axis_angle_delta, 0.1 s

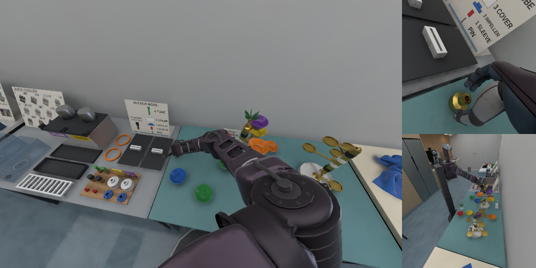R 584 -185 33, 0 0 -100, 97 -26 0, 40, tips 13 14 104, 19 67 105, 6 67 105, -8 34 56, -18 33 50. Base. Head -36 49. Camera 115 -47 760, 53 -38 -76, -58 -81 0

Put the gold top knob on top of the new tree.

position: 0.0 0.0 -1.6; rotation: -0.47 -0.88 0.02 0.2; gripper: 4.4; thumb: 0.0 -0.3 0.0; index: 0.0 0.1 0.0; middle: 0.0 0.1 0.0; ring: 0.0 0.0 0.0; little: 0.0 0.0 0.0
base: 0.0 0.0 0.0
head: 0.1 0.0
